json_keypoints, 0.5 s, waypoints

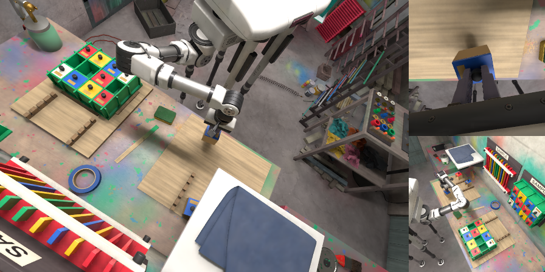R 402 340 1044, 1 1 -100, 56 -83 0, 16. Base. Camera 748 466 1753, -38 -16 -91, -78 59 22
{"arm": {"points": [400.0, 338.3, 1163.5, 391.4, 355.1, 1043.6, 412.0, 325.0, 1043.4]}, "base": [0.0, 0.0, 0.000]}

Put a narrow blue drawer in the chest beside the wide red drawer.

{"arm": {"points": [478.4, 194.3, 1182.0, 480.5, 204.6, 1062.0, 480.0, 184.1, 1062.0]}, "base": [0.1, 0.0, 0.000]}
